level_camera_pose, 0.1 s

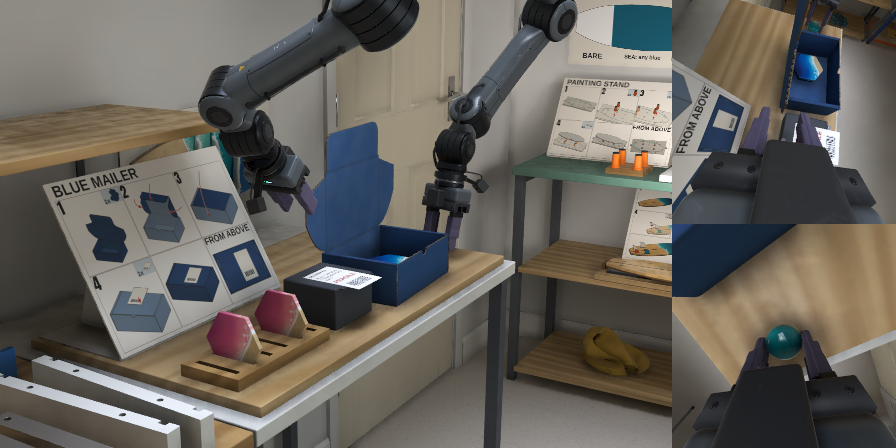R 219 546 1921, -16 98 -13, -65 0 76, 49. L -69 378 1584, 35 70 62, 87 0 -49, 40. Base. Camera 589, 0 25 97, 100 1 0
R555637730484598487435500576049 L483594646535570562587500451040 B500500500

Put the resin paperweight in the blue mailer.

R555627730484598487436500577039
